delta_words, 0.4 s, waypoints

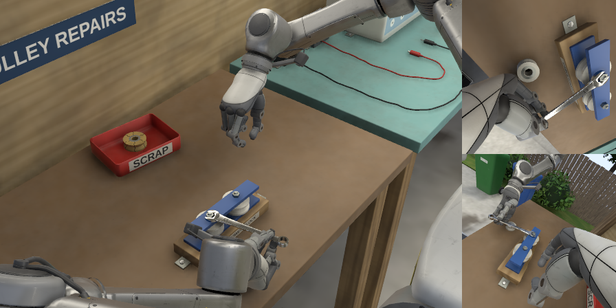R 40 729 980, 7 99 -13, -62 -6 -78, 10, tips 17 32 122, 18 70 124, 7 47 80, -11 44 71. L 78 791 758, 50 11 86, 5 -99 10, 0, tips 17 -43 134, 27 -56 136, 7 -57 135, -11 -46 60. Base. Camera 861, 0 61 79, 100 -1 0

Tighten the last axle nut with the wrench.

R right 0t500499500i500500500m500500500r500500500 L left 41 near 44 cw 27t503460477i492523488m498519488r500500500 B500500500
